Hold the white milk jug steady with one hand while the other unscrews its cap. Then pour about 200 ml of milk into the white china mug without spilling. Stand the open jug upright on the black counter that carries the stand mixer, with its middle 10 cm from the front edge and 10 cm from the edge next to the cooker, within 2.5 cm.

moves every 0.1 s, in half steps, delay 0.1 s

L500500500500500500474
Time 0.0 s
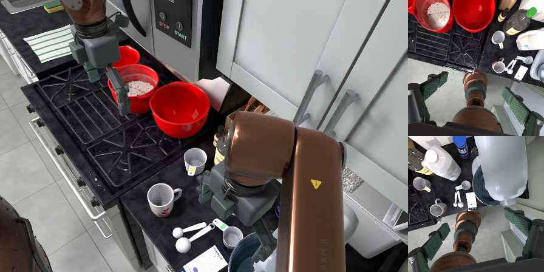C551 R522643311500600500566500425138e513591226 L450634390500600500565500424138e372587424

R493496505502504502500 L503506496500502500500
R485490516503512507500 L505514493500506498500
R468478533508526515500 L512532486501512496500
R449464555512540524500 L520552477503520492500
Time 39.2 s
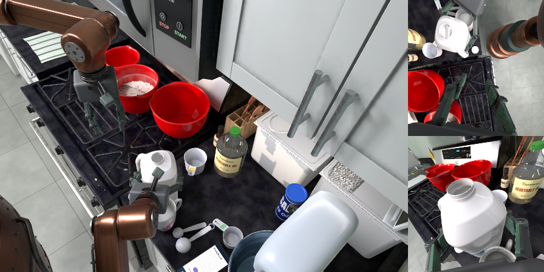C551 R479702375507558582600499492108e468704243 L443664392500600500404500473055e365601429

hold
hold
R498498500502500500527
hold
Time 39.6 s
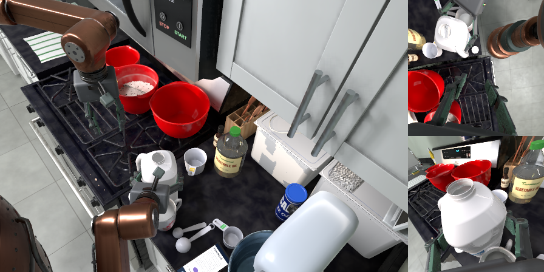C551 R479702376507558582600499493109e468704243 L443664392500600500404500473055e365601429

hold
hold
hold
hold
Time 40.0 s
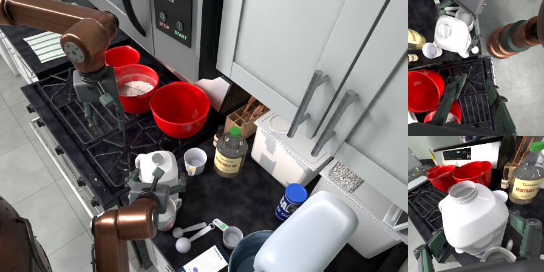C551 R479701376506557582600499493135e468704242 L443664392500600500404500473055e365601429

hold
hold
R501496494496500501500
R500486486492500501500
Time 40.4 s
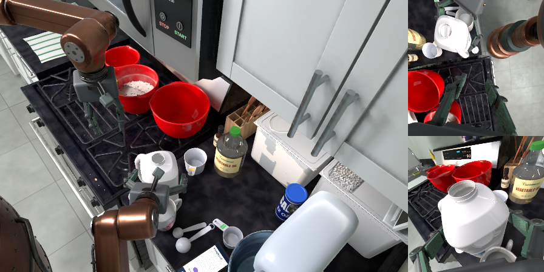C551 R479702375506557582600500493135e468704242 L443664392500600500404500473055e365601429

R499464467486500502500
R496442447475498502500
R494418434467496503500e575450538
R493400430463490502500e590434555
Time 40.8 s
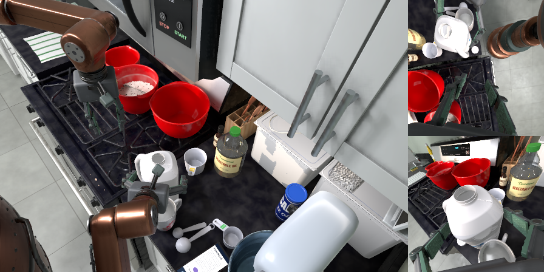C551 R478694369505566575600500493135e475700245 L443664391500600500404500473055e365601429

R492390434464484500500
R493386442468476499500
R493396454472474500500e606394547
R495416467478478500500e597392526
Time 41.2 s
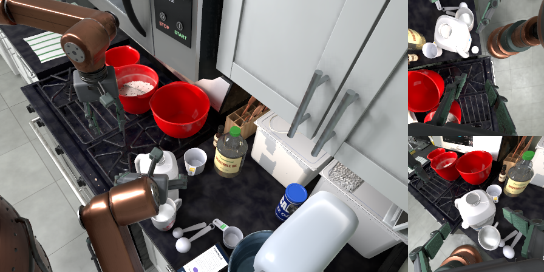C551 R477677359499578563600499503135e490687254 L443664392500600500404500473055e365601429

R498444477486484500500e576410506
hold
R499486494
hold
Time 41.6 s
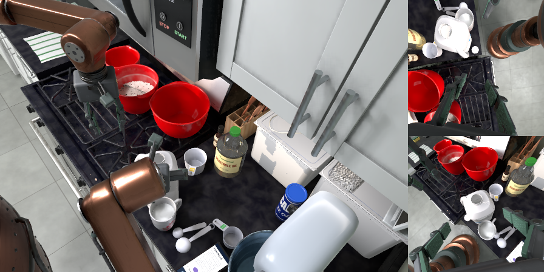C551 R477670356495582558600499510135e500676255 L443664391500600500404500473055e365601429

hold
hold
hold
hold
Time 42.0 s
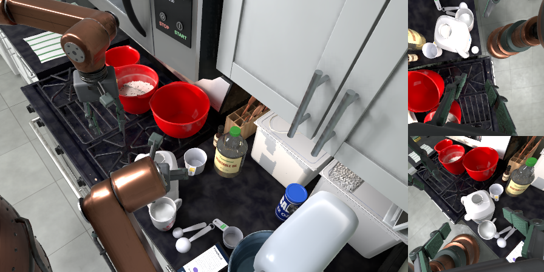C551 R477670356494582557599500510135e500676255 L443664392500600500404500473055e365601429

R500500500
R502500500
hold
hold
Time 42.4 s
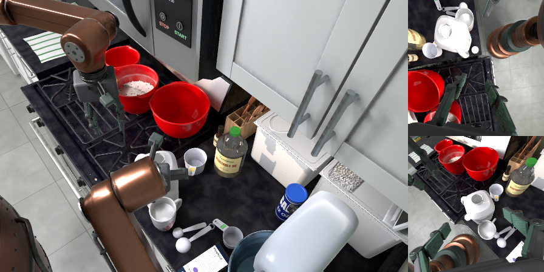C551 R477670356494582557599500510135e500676255 L443664392500600500404500473055e365601429

R500500500
hold
hold
hold
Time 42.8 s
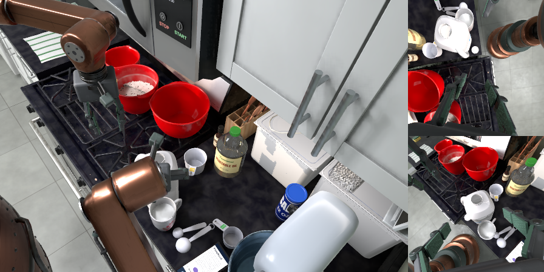C551 R477670356494582557599500510135e500676255 L443664392500600500404500473055e365601429

hold
hold
hold
hold
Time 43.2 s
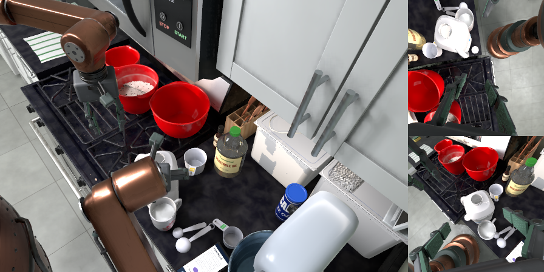C551 R477670356494582557599500510135e500676255 L443664392500600500404500473055e365601429

hold
hold
hold
hold
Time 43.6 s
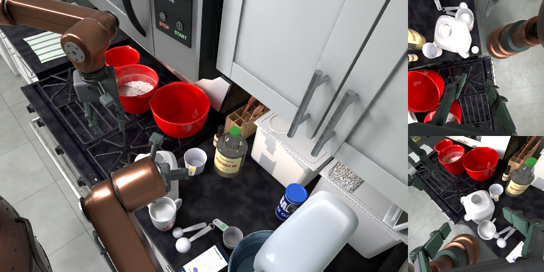C551 R477670356494582557599500510135e500676255 L443664392500600500404500473055e365601429

hold
hold
hold
hold
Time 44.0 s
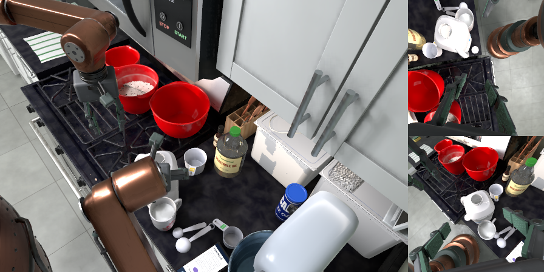C551 R477670356494582557599500510135e500676255 L443664392500600500404500473055e365601429

done
